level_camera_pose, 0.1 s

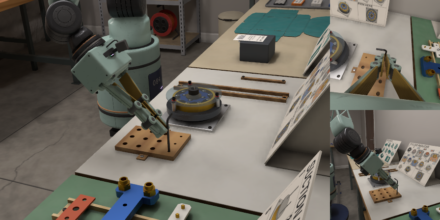R -48 513 973, 63 74 -25, -35 -2 -94, 4. Base. Camera 1413, -3 43 90, 100 6 0
R488628493563574475465498406004 B500500500

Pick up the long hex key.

R488629493563574475465498407000
